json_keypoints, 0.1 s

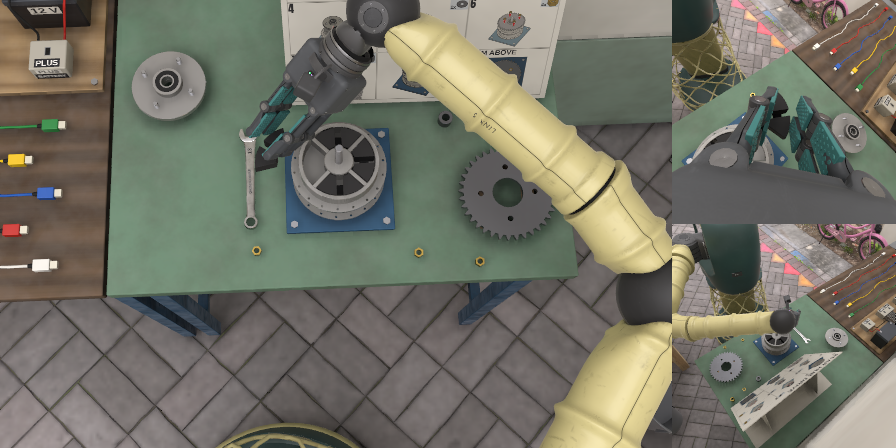R 636 174 191, -58 44 -69, 59 81 2, 27. Camera 310 -22 1115, 25 8 -97, 31 -95 0
{"arm": {"points": [705.7, 120.9, 273.4, 622.3, 154.8, 190.5, 650.4, 192.9, 191.4]}}

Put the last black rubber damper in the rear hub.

{"arm": {"points": [730.8, 128.9, 269.2, 646.7, 150.5, 185.8, 654.0, 169.6, 185.9]}}
